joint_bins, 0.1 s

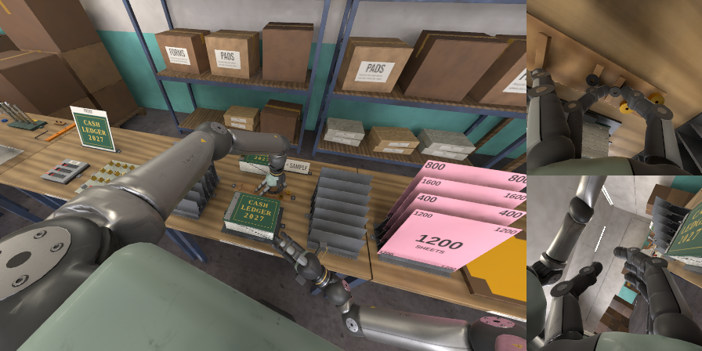R joints 45 30 -126 91 65 37 -143, 344 69 192, 14 90 41, 42 32 -85, 32, tips 0 -27 146, 23 9 146, 0 23 147, -23 23 147. L joints 80 16 -118 52 -59 10 -103, 639 199 24, 1 0 -100, 58 -81 1, 15, tips 0 19 145, 23 -94 137, 0 -13 146, -23 -95 136. Torso joints 866. Base. Camera 127 32 751, 60 27 -75, 41 -91 0

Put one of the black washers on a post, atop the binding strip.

128 128 128 128 128 128 128 64 128 128 128 128 128 128 128 128 128 128 128 128 129 129 128 130 127 128 128 0 128 128 128 128 128 128 128 128 128 128 128 128 128 128 128 128
